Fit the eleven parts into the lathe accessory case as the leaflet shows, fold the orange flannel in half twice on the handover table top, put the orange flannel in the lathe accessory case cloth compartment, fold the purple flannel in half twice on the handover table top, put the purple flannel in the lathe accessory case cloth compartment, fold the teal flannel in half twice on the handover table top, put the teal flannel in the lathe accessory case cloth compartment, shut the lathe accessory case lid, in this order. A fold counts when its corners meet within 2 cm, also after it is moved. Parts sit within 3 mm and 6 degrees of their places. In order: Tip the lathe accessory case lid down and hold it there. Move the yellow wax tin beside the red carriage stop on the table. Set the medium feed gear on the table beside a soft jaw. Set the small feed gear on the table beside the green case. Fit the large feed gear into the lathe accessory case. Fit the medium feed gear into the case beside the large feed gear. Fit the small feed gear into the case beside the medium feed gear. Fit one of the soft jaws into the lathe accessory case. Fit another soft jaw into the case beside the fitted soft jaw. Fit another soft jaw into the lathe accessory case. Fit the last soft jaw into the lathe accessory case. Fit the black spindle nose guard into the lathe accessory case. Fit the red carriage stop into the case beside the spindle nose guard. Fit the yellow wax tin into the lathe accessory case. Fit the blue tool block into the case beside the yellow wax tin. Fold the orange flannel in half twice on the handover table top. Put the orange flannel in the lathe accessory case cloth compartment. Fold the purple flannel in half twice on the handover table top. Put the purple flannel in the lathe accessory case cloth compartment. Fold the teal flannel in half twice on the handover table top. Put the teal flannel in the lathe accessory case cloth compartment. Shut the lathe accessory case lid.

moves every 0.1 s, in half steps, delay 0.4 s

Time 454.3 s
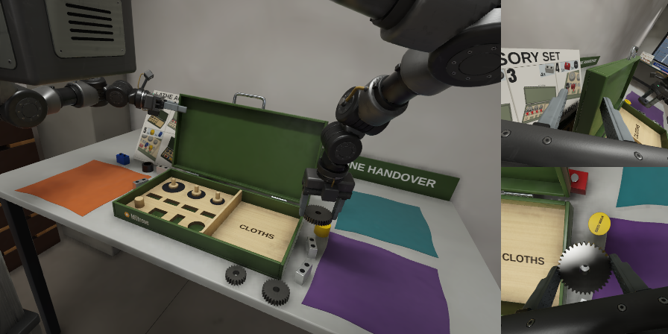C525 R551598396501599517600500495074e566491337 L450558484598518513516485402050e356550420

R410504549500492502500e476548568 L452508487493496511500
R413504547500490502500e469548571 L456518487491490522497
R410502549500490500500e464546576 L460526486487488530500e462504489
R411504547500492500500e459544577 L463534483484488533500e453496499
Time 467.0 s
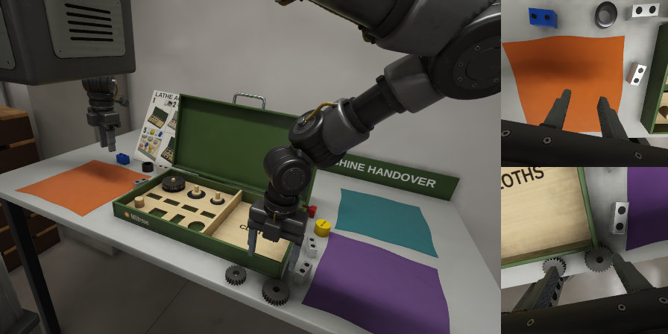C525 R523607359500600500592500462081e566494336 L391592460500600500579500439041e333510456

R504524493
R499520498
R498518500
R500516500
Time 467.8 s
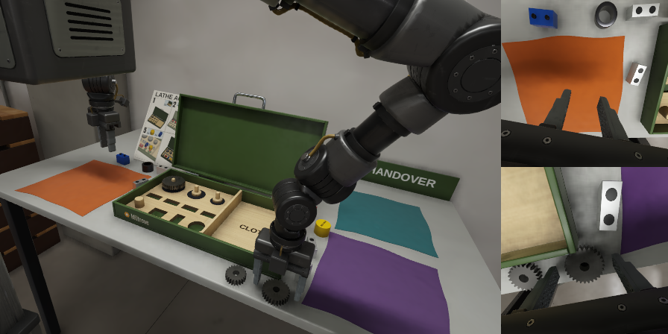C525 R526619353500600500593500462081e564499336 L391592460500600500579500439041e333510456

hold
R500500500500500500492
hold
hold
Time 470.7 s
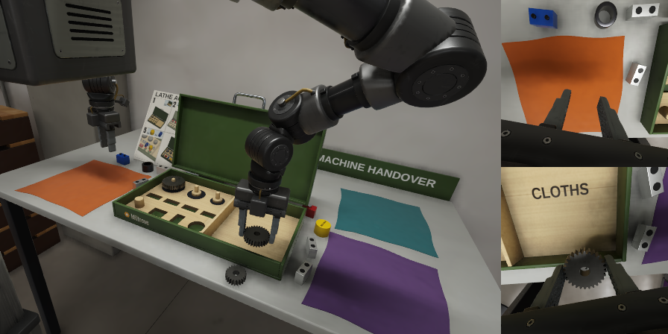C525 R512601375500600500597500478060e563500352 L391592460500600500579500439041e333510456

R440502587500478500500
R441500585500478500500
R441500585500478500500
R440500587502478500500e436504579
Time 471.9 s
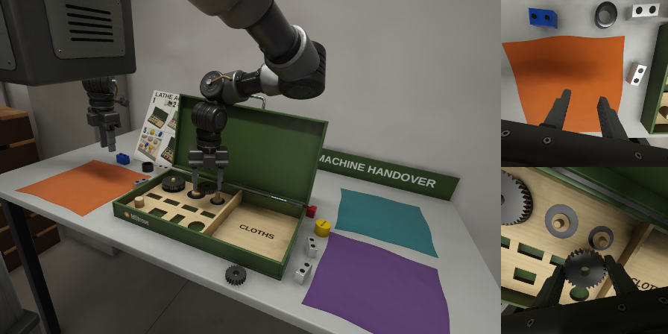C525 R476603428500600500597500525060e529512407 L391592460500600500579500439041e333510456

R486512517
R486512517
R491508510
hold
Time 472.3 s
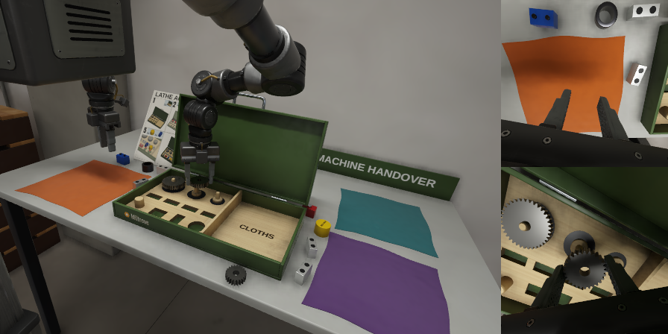C525 R470605437500600500595500530060e521513412 L390592460500600500579500439041e333510456

hold
hold
hold
R500500500
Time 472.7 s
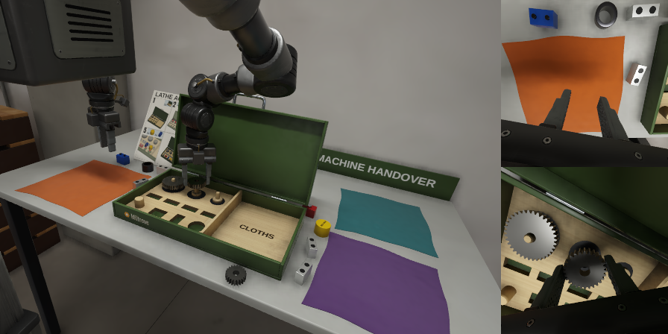C525 R467608440500600500595500530060e516514414 L390592460500600500579500439041e333510456

R500504500
R500506500
R499506498
R500504498
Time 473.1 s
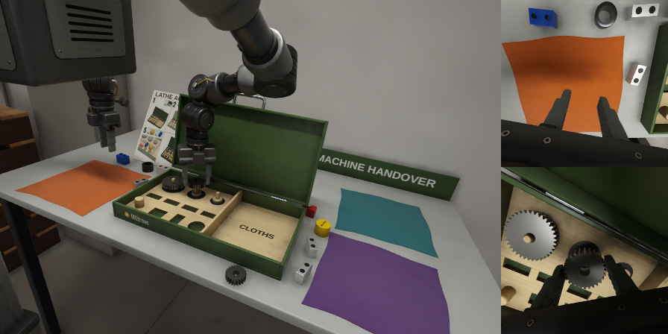C525 R468608440500600500595500530060e516514414 L391592460500600500579500439041e333510456

R500506498
R500506500
R500506500
hold
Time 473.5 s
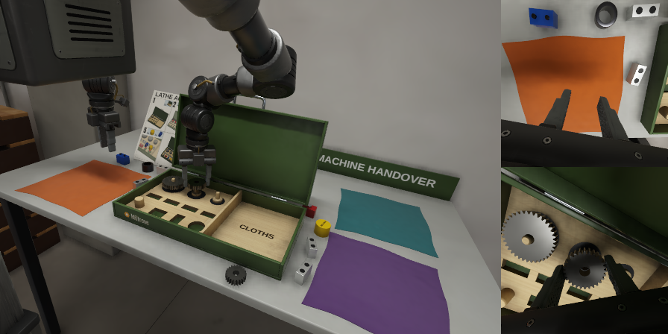C525 R467609440500600500595500530060e516515414 L391592460500600500579500439041e333510456

hold
hold
R498502500
R498506500
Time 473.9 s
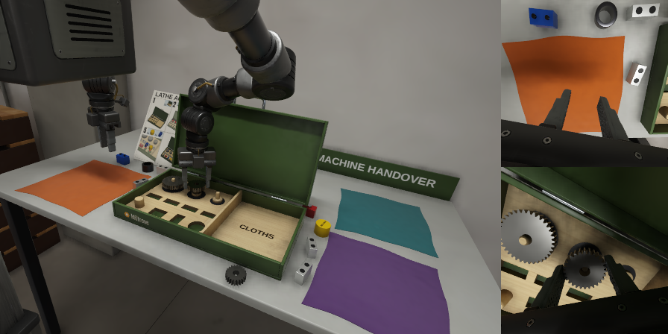C525 R468611440500600500595500530060e516516414 L391592460500600500579500439041e333510456

R500508500
R500508500
R500508498
R500510498
R500510500
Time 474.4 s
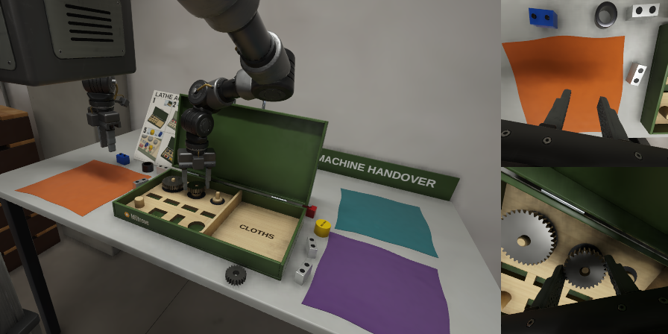C525 R467612440500600500595500530060e515516413 L391592460500600500579500439041e333510456

R500508500
hold
hold
R500500500
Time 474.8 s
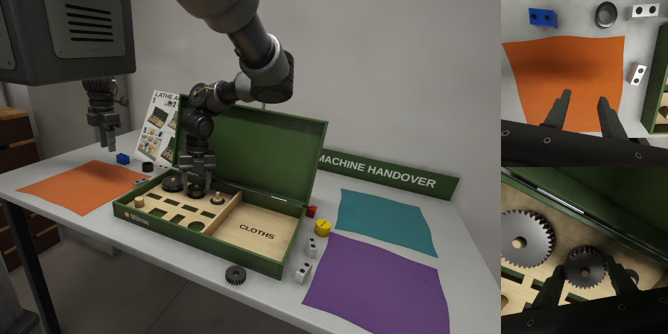C525 R468614440500600500595500530060e515517413 L391592460500600500579500439041e333510456

R500498500
hold
hold
R500500498500500500510
hold
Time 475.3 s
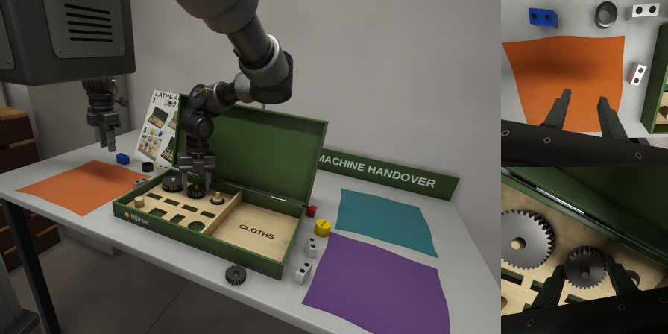C525 R467614440500600500595500530060e515518413 L390592460500600500579500439041e333510456

hold
hold
hold
hold
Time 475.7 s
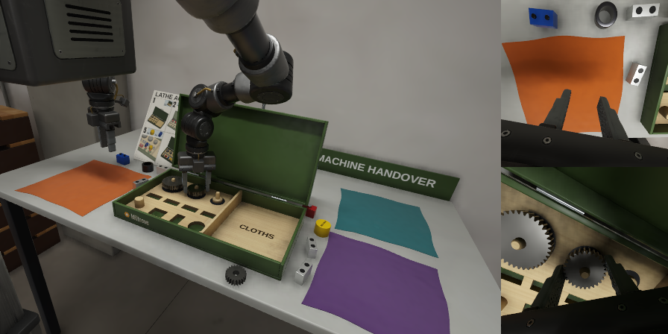C525 R467614440500600500595500530065e515518413 L391592460500600500579500439041e333510456

R500492500
R500484500
R500480500
R500480498e504484507
R503476497
R504470491
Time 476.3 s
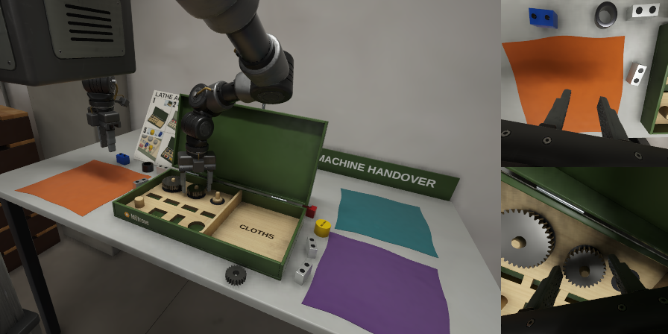C525 R468613440500600500595500530070e515517413 L391592460500600500579500439041e333510456

R511464480
R517458471e531470497
R523464454500508500500e541464493
R529476437500514500500e545476482
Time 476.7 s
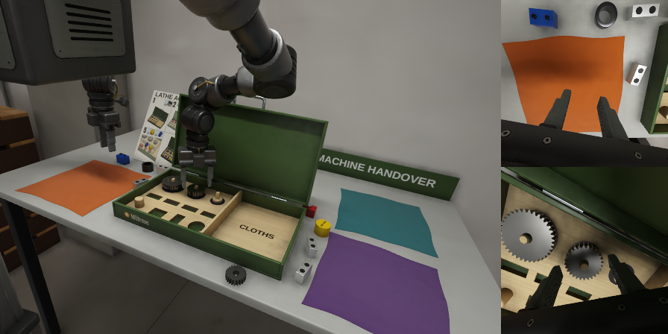C525 R468609440500600500595500530070e516514414 L390592460500600500579500439041e333510456

R535488420500522500500
R540496409500528500500
R542500401498530500500
R542500401498530500500
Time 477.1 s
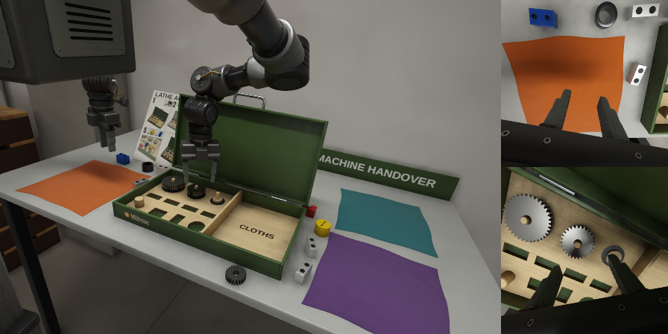C525 R472601432500600500596500527070e523509413 L391592460500600500579500439041e333510456

R541500403500528500500
R541500403500530500500
R539500404500530500500
R539500402498530500500e548500427
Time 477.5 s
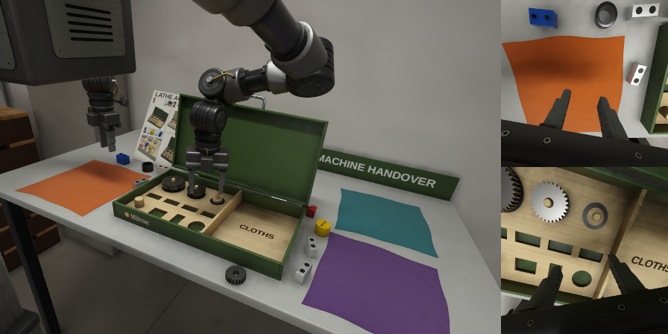C525 R480600414500600500600500508070e534510403 L391592460500600500579500439041e333510456

R542500401498528500500e550494419
R541500405500528500500
R540504409500530500500
R535510420500528500500
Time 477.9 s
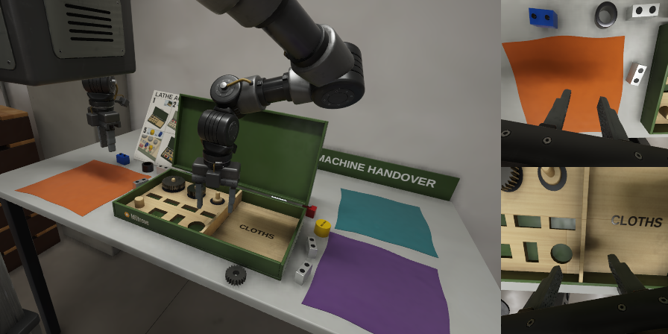C525 R488600394500600500599500487070e545511389 L391592460500600500579500439041e333510456

R529520437500518500500
R521530454
R518538469
R516542477
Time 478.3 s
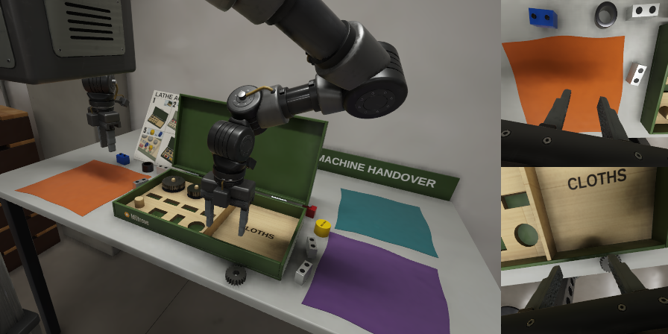C525 R497601375500600500594500466070e554510371 L391592460500600500579500439041e333510456

R515542479
R515542479
R512536484
R507530489
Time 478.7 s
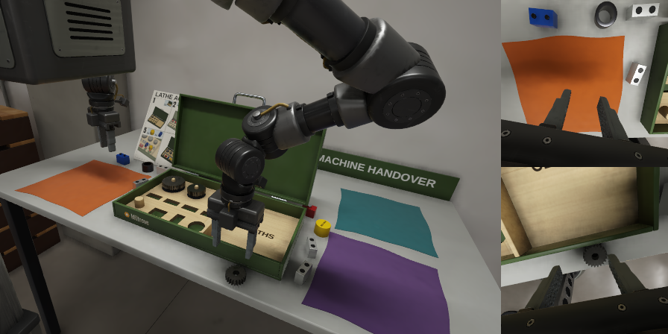C525 R501607366500600500592500461070e559510356 L391592459500600500579500439041e333510456

R501522496
R498518500
R498516501
R500516500
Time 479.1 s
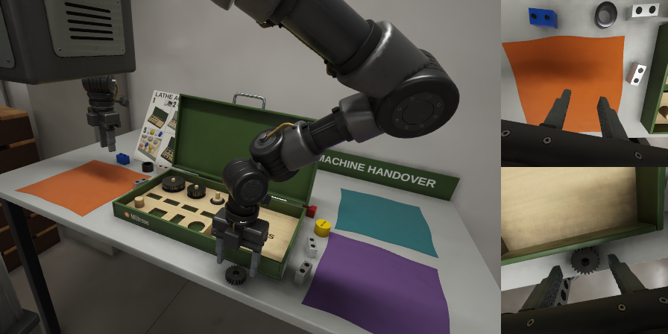C525 R504616362500600500592500462070e559511349 L391592459500600500579500439041e333510456

R500514500
R500512500
hold
hold
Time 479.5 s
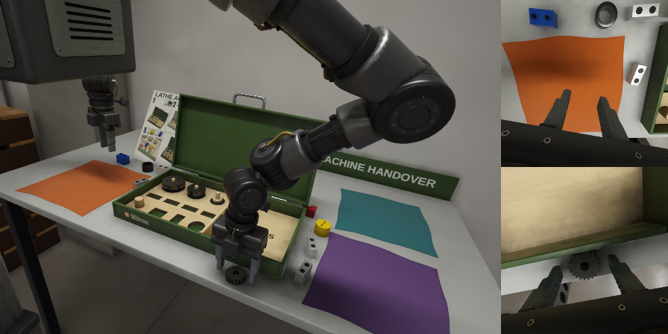C525 R504619362500600500592500462070e558513348 L391592460500600500579500439041e333510456

R500500500
hold
R500500500500500500492
hold
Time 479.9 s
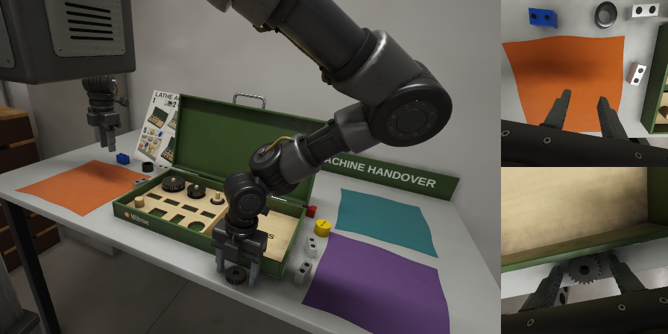C525 R504621362500600500592500462070e557514348 L391592460500600500579500439041e333510456

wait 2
R500500500500500500492
hold
R500500500500500500492
hold
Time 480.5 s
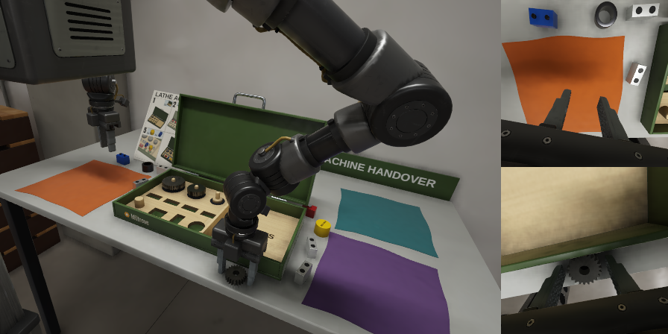C525 R504622362500600500592500462062e557514348 L391592460500600500579500439041e333510456

R500500500500500500492
hold
hold
hold
